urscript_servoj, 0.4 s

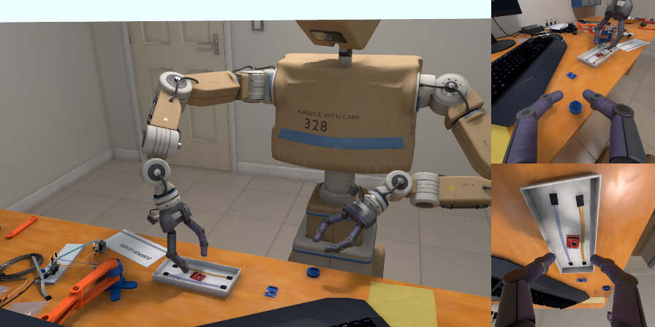R joints 104 33 -126 67 -44 35 -34, 521 -276 54, 8 39 -92, -98 19 0, 55, tips 0 -37 146, 0 35 147. L joints 42 37 -78 125 3 -46 140, 409 21 86, 64 -64 -42, -71 -71 0, 30, tips 0 23 146, 0 -23 147. Torso joints 398. Camera 1277 153 672, -86 -32 -40, -34 94 -4
servoj([1.8172, 0.5830, -2.2076, 1.1664, -0.7695, 0.6097, -0.5995]) # right
rq_move(143) # right
set_thumb([0.000, -0.037, 0.146]) # right
set_index([0.000, 0.035, 0.147]) # right
servoj([0.7257, 0.6467, -1.3532, 2.1845, 0.0480, -0.8112, 2.4508]) # left
rq_move(194) # left
set_thumb([0.000, 0.023, 0.146]) # left
set_index([0.000, -0.023, 0.147]) # left
set_torso([0.398])

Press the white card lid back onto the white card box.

servoj([1.8487, 0.7852, -2.2092, 1.1776, -0.8577, 0.6490, -0.7823]) # right
rq_move(139) # right
set_index([0.000, 0.036, 0.147]) # right
servoj([0.7249, 0.6467, -1.3535, 2.1832, 0.0485, -0.8102, 2.4503]) # left
set_thumb([0.000, 0.024, 0.147]) # left
